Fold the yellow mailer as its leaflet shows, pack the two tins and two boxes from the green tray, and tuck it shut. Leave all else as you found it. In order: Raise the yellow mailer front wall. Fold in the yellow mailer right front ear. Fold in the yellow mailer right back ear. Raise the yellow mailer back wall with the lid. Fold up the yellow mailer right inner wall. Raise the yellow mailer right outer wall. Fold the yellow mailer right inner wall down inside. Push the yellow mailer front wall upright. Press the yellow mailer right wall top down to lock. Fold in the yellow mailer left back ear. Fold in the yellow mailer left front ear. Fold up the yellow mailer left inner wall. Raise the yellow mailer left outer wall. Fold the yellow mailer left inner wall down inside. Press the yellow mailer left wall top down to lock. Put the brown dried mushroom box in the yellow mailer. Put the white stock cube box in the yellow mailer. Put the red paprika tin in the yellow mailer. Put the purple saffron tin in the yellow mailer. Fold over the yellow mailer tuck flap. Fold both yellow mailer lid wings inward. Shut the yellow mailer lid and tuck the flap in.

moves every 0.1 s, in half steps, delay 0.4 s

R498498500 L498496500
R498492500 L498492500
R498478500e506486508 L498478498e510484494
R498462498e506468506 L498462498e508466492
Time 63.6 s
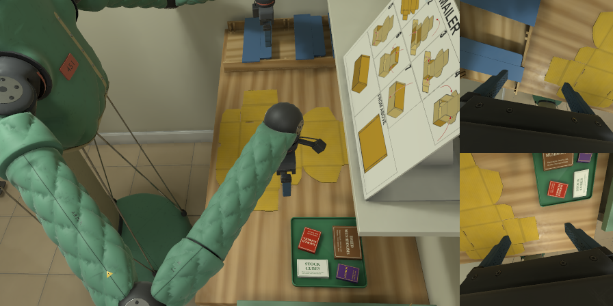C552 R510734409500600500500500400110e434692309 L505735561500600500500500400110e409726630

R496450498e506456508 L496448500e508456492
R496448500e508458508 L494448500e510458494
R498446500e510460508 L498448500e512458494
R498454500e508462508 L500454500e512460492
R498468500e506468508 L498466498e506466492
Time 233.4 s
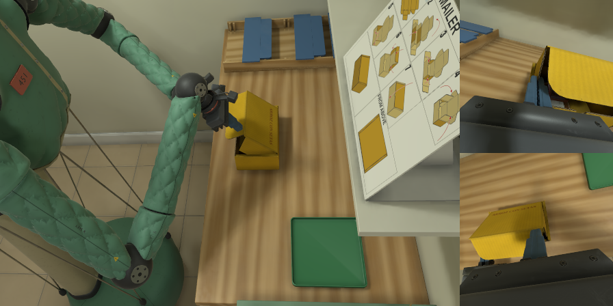C552 R481740460548587504500505400000e403755358 L484762504597525494494500400002e344729595

R508520510500500506500
R502508504
hold
hold
hold
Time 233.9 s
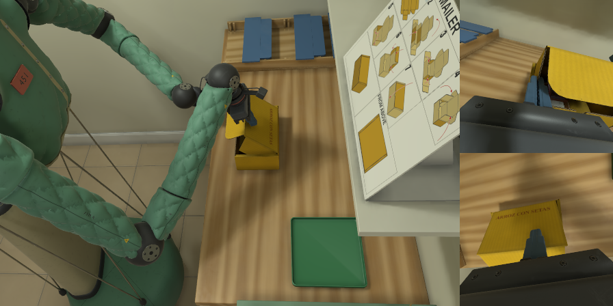C552 R490747469531595506499507400000e409753373 L484762504597525494494500400002e344729595

hold
hold
hold
L498496498500500500514
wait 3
L488494498
L466488499
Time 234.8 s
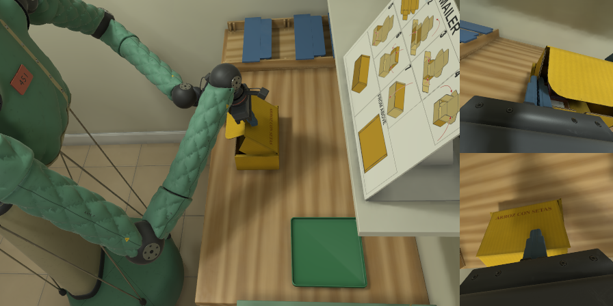C552 R490748469530595506499507400000e409753374 L484762504597525495494500400006e344729595

L440482502e469480523
L414474502e455470531
L428460490500500506493e477470529
L469438471500500516500e527478517
L505430462501500520490e562488506
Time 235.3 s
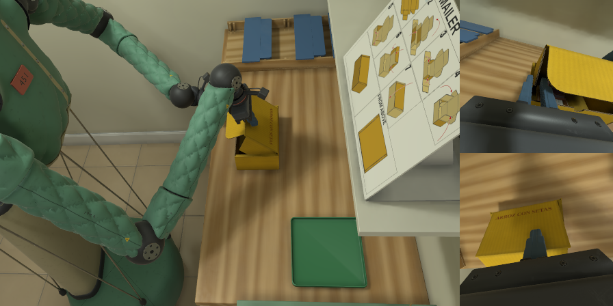C552 R490748469530595506499507400000e409753374 L481761504597525494494500400016e341728596

L523440459501502520500
L523454467502502516495
L513464478502500510500
L504478488500500506500
R494496498 L500490494
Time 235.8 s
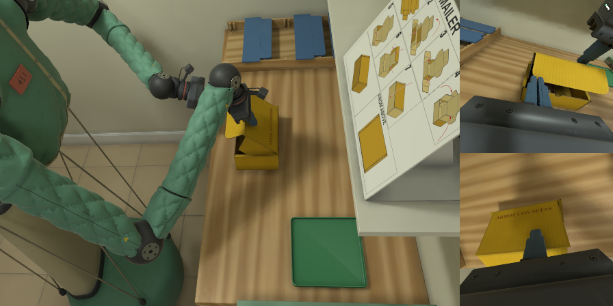C552 R490747469530595506499507400000e409753374 L468748500594534494494499400002e341721602

hold
hold
hold
hold
hold
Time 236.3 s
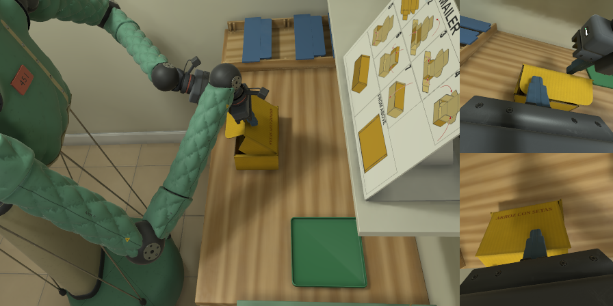C552 R490747470530595506500507400000e409753374 L472741495590543494494499400000e350722601

L498496498
hold
hold
R498498498502502500500 L505518478500502500500
R500498498502504500500 L513540462500504500500
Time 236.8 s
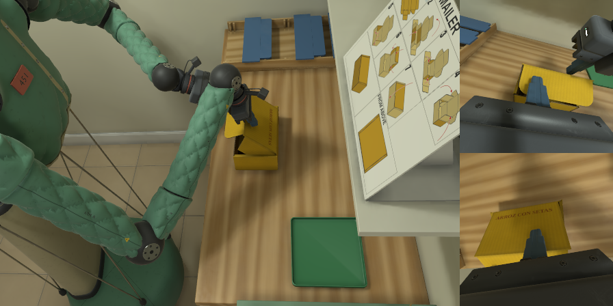C552 R490748469530595506499507400000e409753374 L472741495590543494494499400000e351722601

R500498498500504500500 L515540468
R498498498 L514530486e512512486
R496498498 L512522498
L512518498
R494502498 L508528498
R492504498 L502538498
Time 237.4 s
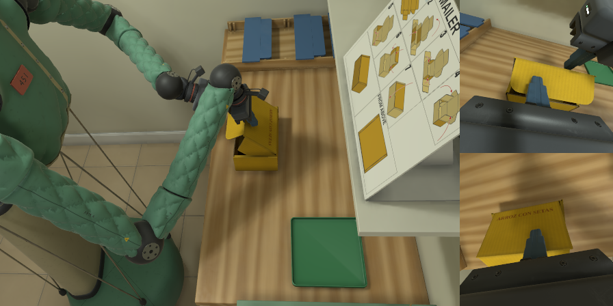C552 R490748469530595506497507400000e409754375 L475748490590543493492499400000e352727596

R488508498 L498542498
R486512498 L498538498e498508492
R484516498 L498524498
R484520498 L498512498
R484522498 L494504498
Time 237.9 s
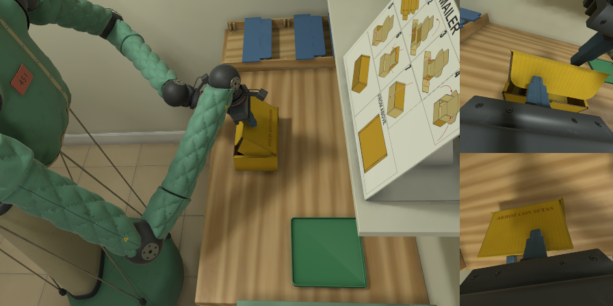C552 R489749469530595506497507400000e408754375 L478756490590543492492499400000e352730593

R486522500 L490498498500500500515
R490516500 L476490501
R492512498 L460480505502500500540
R492514498e500500496 L455466521502500510540
R490518498 L459458539503500520540
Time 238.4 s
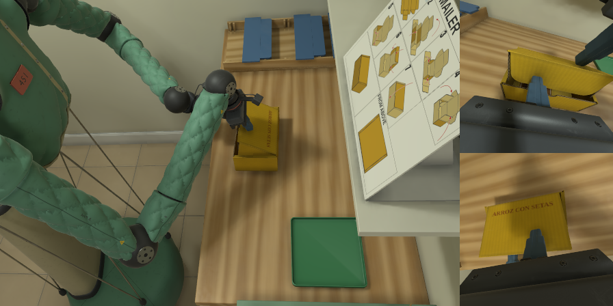C552 R486754470530595506497507400000e404756373 L477762490590543492492499400000e350731592

R492522498 L476458555503500528523e524420565
R492524498 L492462560503500532515e538414563
R494524496 L500468554503500530500e533428549
R496524496 L501472544501500526505
R498520496 L501480528501500518500
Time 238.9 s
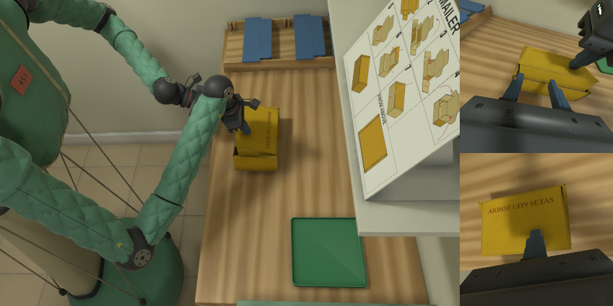C552 R484758470530595506497507400000e402757371 L468756495587549493492500400060e346724600

R498518498 L498484516502500512500
R498516498 L496490506
R498514498 L498494502500500502500
hold
hold
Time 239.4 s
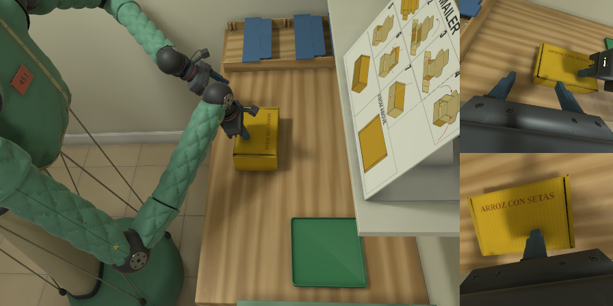C552 R483765470530595506497507400000e398758370 L467749508572569494492499400080e353706612

hold
hold
hold
L500498498
hold
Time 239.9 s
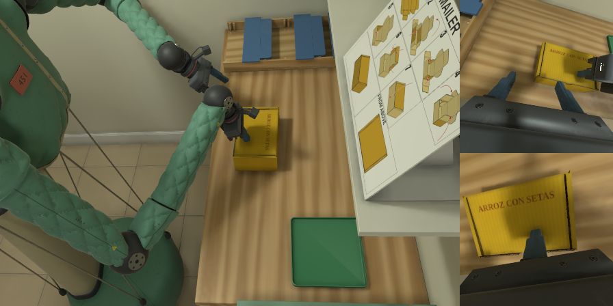C552 R483767470531595506497507400000e398759370 L467748509570571494492499400080e353705613

hold
L498498498
hold
R498504498500500500510
R498488498
R496466494500500500535
R489440478500500498500
R483424458500500496528
R476426441500500492500e509492462
R474438435500500492518e503492452
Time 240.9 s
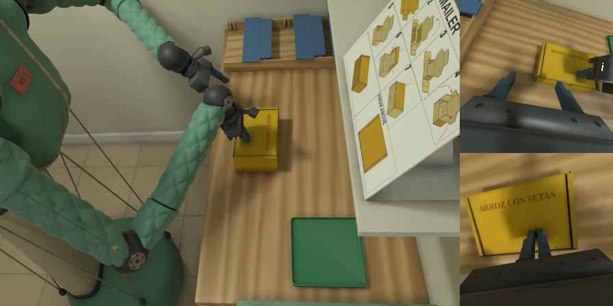C552 R483766470530595506497507400010e398759370 L467749510570571494492499400080e353705613

R476450437500502492500e499494456
R481460449500502494506
R487474466
R491482478498500498500
R496490488
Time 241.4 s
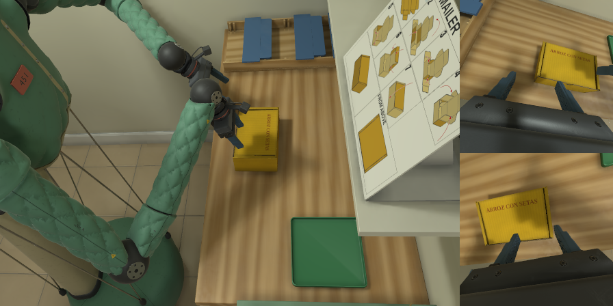C552 R478749459535593506498507400074e399757361 L467748509570571494492499400080e353705613

hold
hold
hold
hold
hold
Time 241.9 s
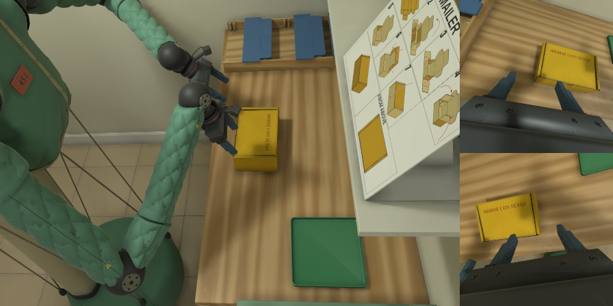C552 R475743450538592505497507400080e398757355 L467749510570571494492499400080e353705613

hold
hold
hold
hold
hold
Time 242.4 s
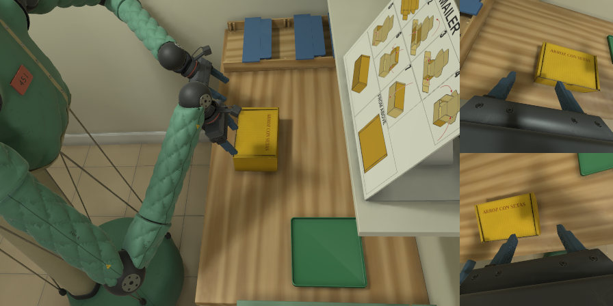C552 R475743450538592505497507400080e398757355 L467749509570571494492499400080e353705613

hold
hold
hold
hold
hold
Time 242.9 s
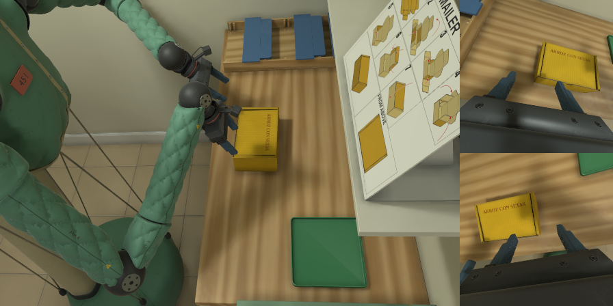C552 R475743450538592505497507400080e398757355 L467749509570571494492499400080e353705613

done
